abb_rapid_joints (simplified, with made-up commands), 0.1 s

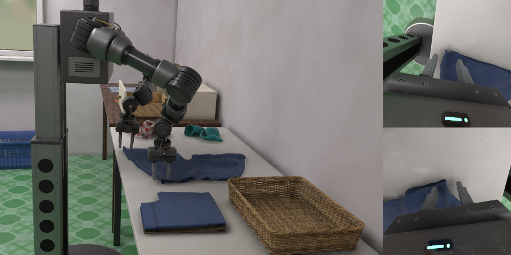R joints 70 22 -125 108 -54 -30 76, 351 -182 28, 0 0 -100, -99 -10 0, 45. L joints 55 35 -123 126 -59 -49 93, 196 240 28, -7 -1 -100, 99 14 -7, 45. Torso joints 852. Base. Camera 246 -1867 666, 12 96 -24, 99 -11 6
T_ROB_R: MoveAbsJ [70.1,22.1,-124.8,107.9,-53.7,-29.8,75.9], v10, fine, tool0;
T_ROB_R: g_MoveTo 45.1;
T_ROB_L: MoveAbsJ [55.5,34.6,-122.9,125.9,-58.9,-49.1,92.8], v10, fine, tool0;
T_ROB_L: g_MoveTo 45.0;
Set_torso [852.2];
Set_base [0.0,0.0,0.0];

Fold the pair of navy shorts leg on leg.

T_ROB_R: MoveAbsJ [70.0,22.2,-124.8,108.6,-53.9,-30.4,76.5], v30, fine, tool0;
T_ROB_L: MoveAbsJ [55.2,34.2,-123.1,126.4,-59.4,-49.8,93.9], v40, fine, tool0;
T_ROB_L: g_MoveTo 45.1;
